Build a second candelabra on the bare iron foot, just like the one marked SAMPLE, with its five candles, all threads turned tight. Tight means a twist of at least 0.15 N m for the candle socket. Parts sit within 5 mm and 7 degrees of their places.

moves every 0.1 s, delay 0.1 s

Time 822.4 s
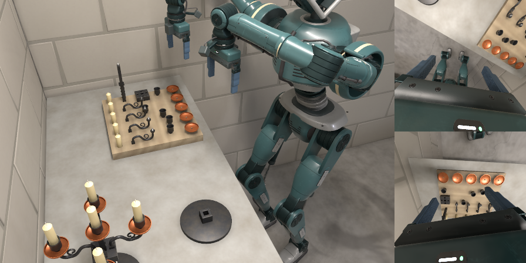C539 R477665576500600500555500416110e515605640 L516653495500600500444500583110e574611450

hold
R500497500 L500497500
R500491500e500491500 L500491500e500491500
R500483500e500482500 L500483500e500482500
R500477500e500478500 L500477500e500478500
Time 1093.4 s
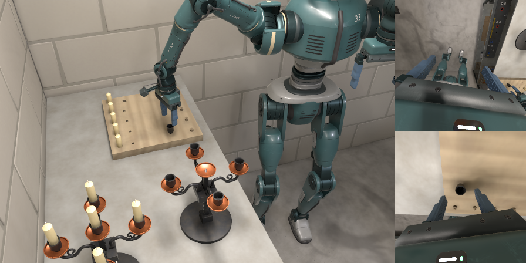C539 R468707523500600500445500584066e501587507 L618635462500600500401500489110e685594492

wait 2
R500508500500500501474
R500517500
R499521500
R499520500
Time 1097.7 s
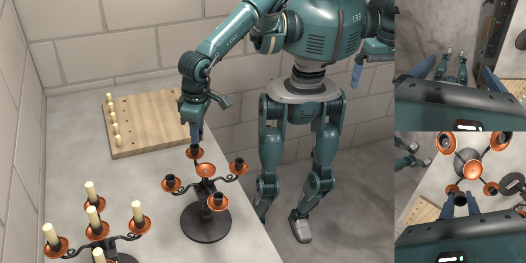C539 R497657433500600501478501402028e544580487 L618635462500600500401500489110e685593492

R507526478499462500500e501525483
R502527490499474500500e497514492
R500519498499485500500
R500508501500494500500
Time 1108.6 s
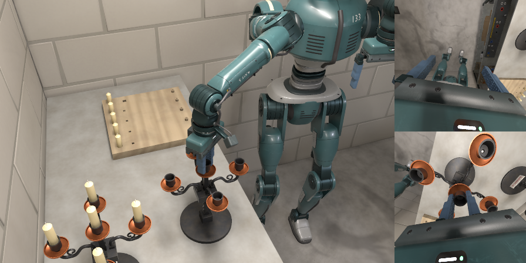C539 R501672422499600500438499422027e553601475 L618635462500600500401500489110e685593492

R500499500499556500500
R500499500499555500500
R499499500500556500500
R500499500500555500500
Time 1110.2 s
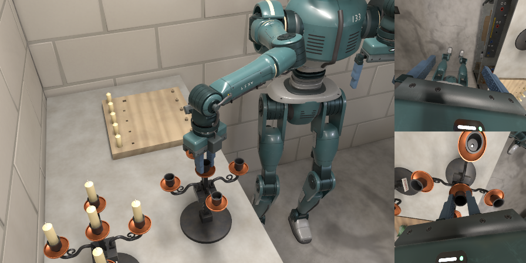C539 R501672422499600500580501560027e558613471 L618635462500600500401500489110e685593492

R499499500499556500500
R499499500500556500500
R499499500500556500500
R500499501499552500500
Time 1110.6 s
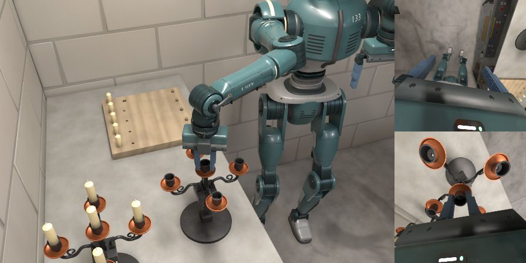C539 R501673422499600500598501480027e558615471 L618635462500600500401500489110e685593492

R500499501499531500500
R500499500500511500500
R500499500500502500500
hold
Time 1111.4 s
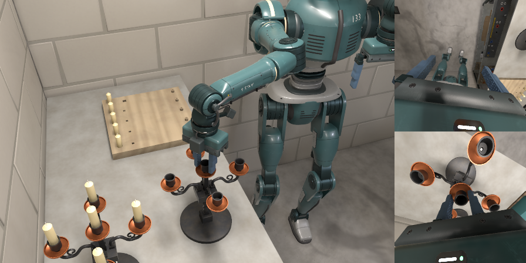C539 R501672422499600499586501449037e559616471 L618635462500600500401500489110e685593492

R500500500500445501500e501492502
R500500500500445501500
R501500500500443500500
R500500500501444501500
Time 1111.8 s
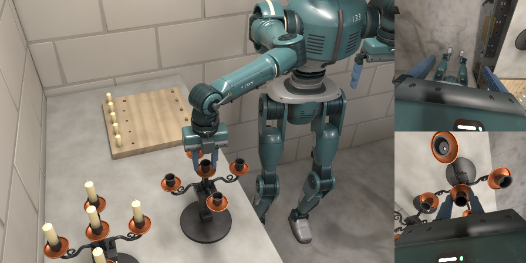C539 R501672422499600499596502529037e559613472 L618635462500600500401500489110e685593492

R500500500501445501500
R501500500500445501500
R500500500500444500500
R500500500501445500500e496492502
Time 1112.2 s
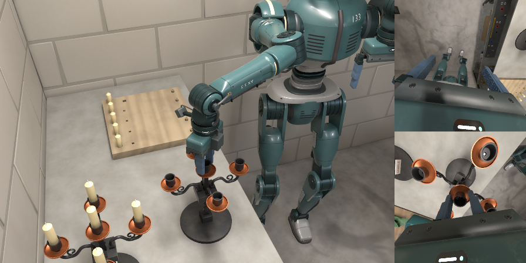C539 R501672423499600499540502591037e558611472 L618635462500600500401500489110e685593492

R500500500500445501500
R500500500500444501500
R500500500500445501500
R500500500500445501500
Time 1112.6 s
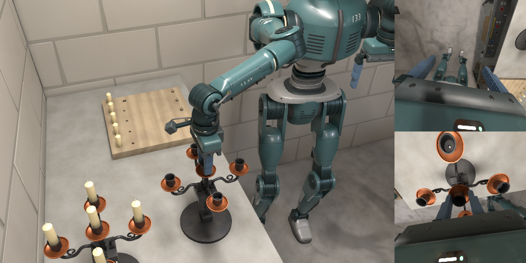C539 R501672423499600499458500591037e557608473 L618635462500600500401500489110e685593492

R500500500501445501500
R500500500501444500500
R500500500500445500500
R500500500500444501500e495489503
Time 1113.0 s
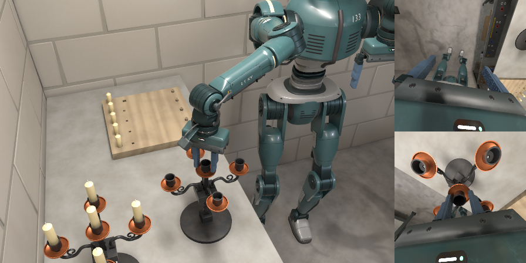C539 R501672423499600499404499528037e556606473 L618635462500600500401500489110e685593492

R500499500500444501500
R500499500500445500500
R500500500501444500500
R500500500501444501500
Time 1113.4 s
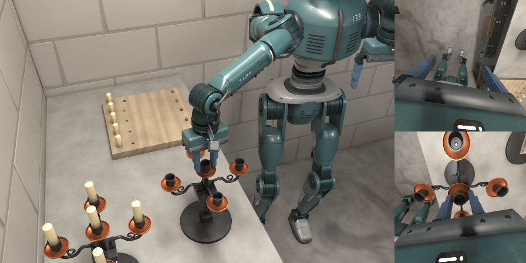C539 R501672423499600499415498447037e554602475 L618635462500600500401500489110e685593492

R501500500500444501500
R501500500500444500500
R500500500500445500500
R499500500500445501500
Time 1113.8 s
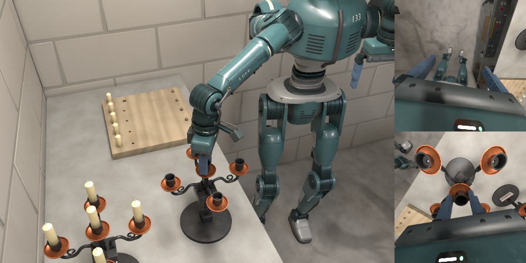C539 R501672423499600499485499401037e551598476 L618635462500600500401500489110e685593492

R500500500500449501500
R501499500501468500500
R500500500
hold
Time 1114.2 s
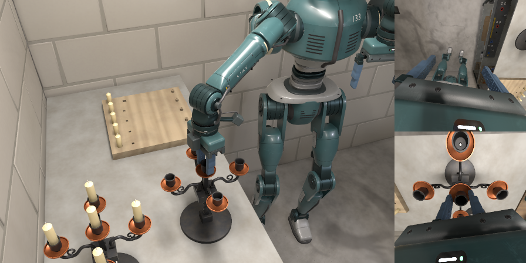C539 R501672423499600499552500415037e548595477 L618635462500600500401500489110e685593492

hold
R500500500500500500463
hold
hold
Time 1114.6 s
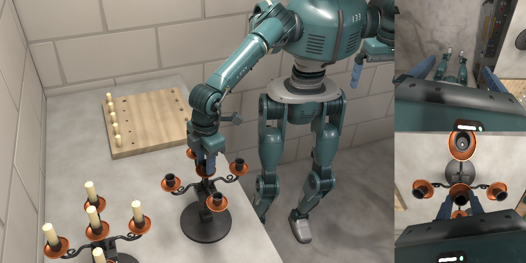C539 R501672422499600499553500415035e548596477 L618635462500600500401500489110e685593492

hold
R500500500500504500500
R500500500500524500500
R500500500500546500500
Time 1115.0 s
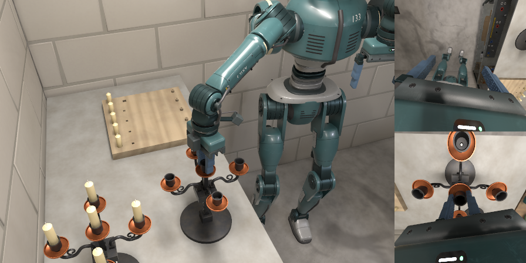C539 R501672422499600499551500414028e548596477 L618635462500600500401500489110e685593492

R500500500500554500500
R500500500499556500500
R500500500499555500500
R500501500499556500500
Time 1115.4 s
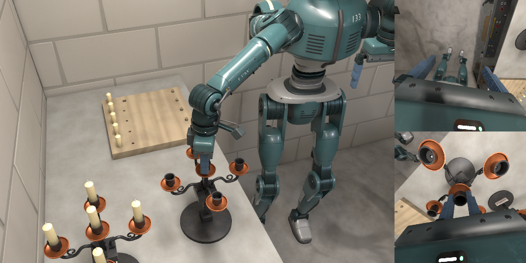C539 R501672422499600499478499403028e552599476 L618635462500600500401500489110e685593492

R499501500500555500500
R499501500500556500500e504507498
R500501500499556500500
R500501500499556500500
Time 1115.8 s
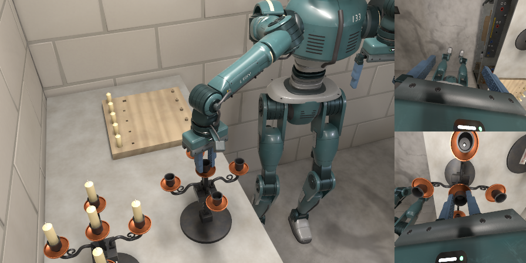C539 R501672422499600500412499453028e554603474 L618635462500600500401500489110e685593492

R499501500500555500500
R499501500500555500500
R500501500499555500500
R500501500499556500500
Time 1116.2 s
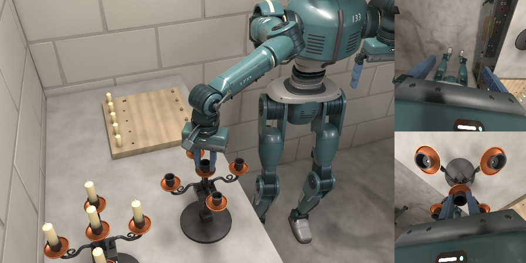C539 R501672422499600499406499535028e556606473 L618635462500600500401500489110e685593492

R500501500500556500500
R500501500500555500500e501503499
R499501500500555500500
R499501500499555499500
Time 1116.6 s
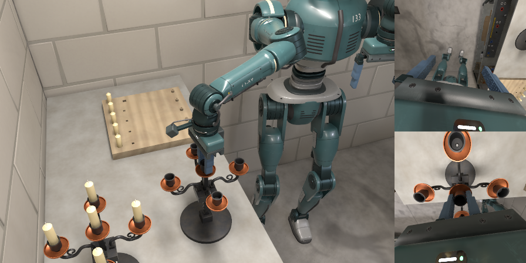C539 R501672422498600499466500594028e557609472 L618635462500600500401500489110e685593492

R499501500499556499500
R500501500499556500500
R500500500499556500500
R500500500499555500500
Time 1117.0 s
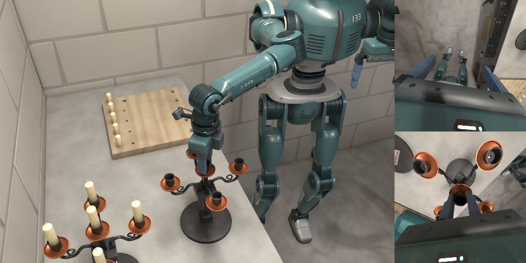C539 R501672422498600499548501588028e558612472 L618635462500600500401500489110e685593492

R499500500499555500500
R499500500499556499500
R499500500499556500500
R500500500500555500500
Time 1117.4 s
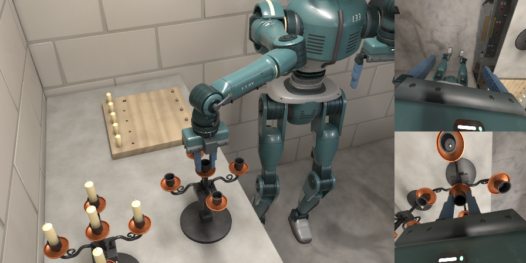C539 R501673422499600499598501522028e559614471 L618635462500600500401500489110e685593492

R500500500500556500500
R500500500499552500500
R499500500499531500500
R500500500500511500500
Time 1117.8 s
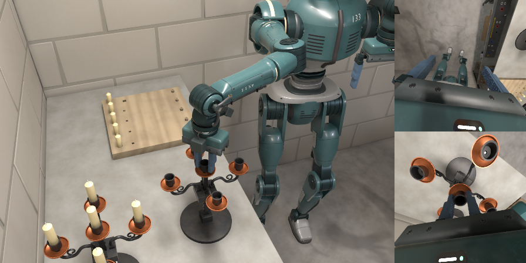C539 R501673422498600499582501443028e559617471 L618635462500600500401500489110e685593492

R500500500500502500500
hold
R500500500500496500510e500496501
R500501500500476500509
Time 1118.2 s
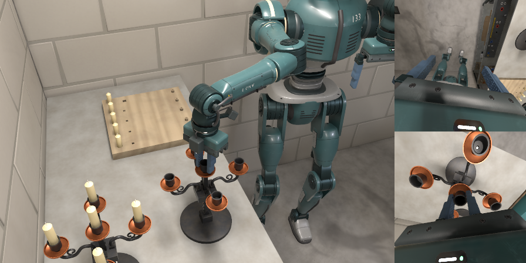C539 R501673422498600499576501435028e559617471 L618635462500600500401500489110e685593492

R499501500500455499500
R499500500500446500500
R500500500500445500500
R501500500501445501500
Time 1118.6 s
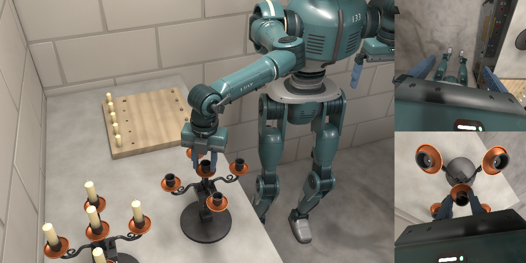C539 R501673422499600499599501487037e558615471 L618635462500600500401500489110e685593492

R500500500500445501500
R501500500500445500500e498493501
R500500500500445501500
R500499500500445501500
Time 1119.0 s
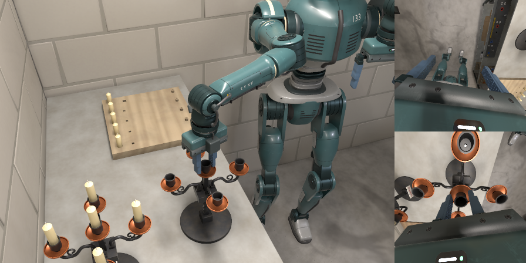C539 R501673423499600499575501566037e558613472 L618635462500600500401500489110e685594492

R500500500501444501500
R500500499500444501500
R500500500500448500500
R500500500500469500500
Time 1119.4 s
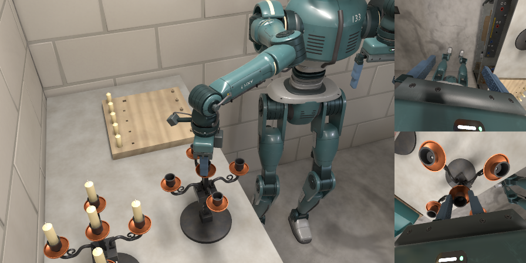C539 R501673422499600499500501600037e558611472 L618635462500600500401500489110e685594492

R500500500500490500500
hold
R500500500500500500500
R500500500500500500463
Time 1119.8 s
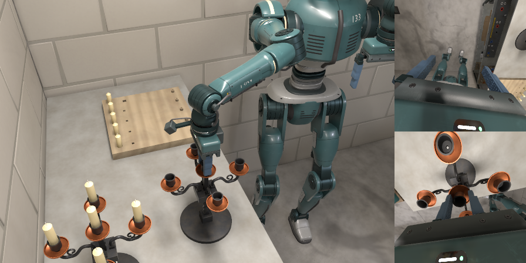C539 R501673422499600499472501596037e557610472 L618635462500600500401500489110e685594492

hold
hold
hold
R500500500500503500500e499496501
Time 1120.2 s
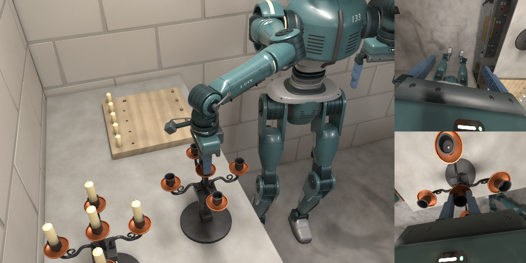C539 R501673422499600499472501596028e557610472 L618635462500600500401500489110e685594492

R500500500500520500500
R500500500500538500500
R501500500500545500500
R501500500500546500500
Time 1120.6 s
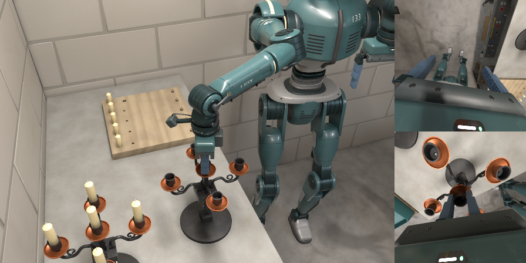C539 R501673422499600499510501599028e557610472 L618635462500600500401500489110e685593492

R500500500500547500500
R500500500500545500500
R500500500499536500500
R500500500499527500500
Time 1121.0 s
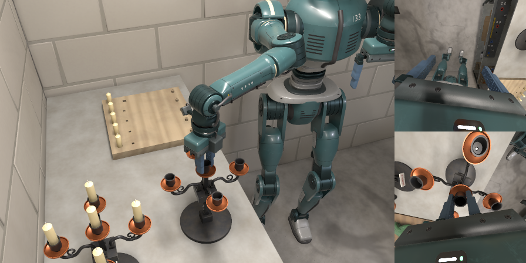C539 R501673422499600500571501570028e558613472 L618635462500600500401500489110e685593492

R500500500500523500500
R500500500500523500500
R499500500500523500500
R499500500500522500500
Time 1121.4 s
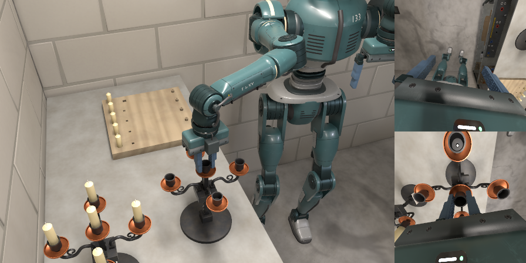C539 R501673422499600500591502541028e559614471 L618635462500600500401500489110e685593492

R500500500500517500500
R500500500500511500500
R500500500500508500500
R500500500500497500500
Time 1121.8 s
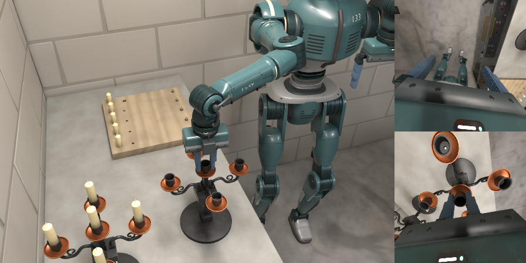C539 R501673422498600500598501519027e559615471 L618635462500600500401500489110e685593492

hold
hold
hold
hold
R500500500500506500500
